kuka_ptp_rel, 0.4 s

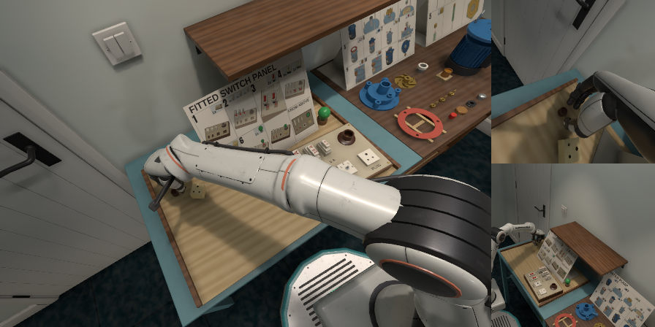R joints -32 29 86 -11 31 -3, 676 403 57, 2 1 -100, 87 50 3, 32, tips 21 40 176, 33 93 178, 9 93 178, -14 57 94, -31 56 85. Torso joints 370. Base. Camera 261 285 701, 49 -17 -85, -46 -89 -9

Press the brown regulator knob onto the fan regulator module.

PTP_REL {A1 -0.89, A2 1.74, A3 0.48, A4 -0.98, A5 -2.51, A6 2.92}
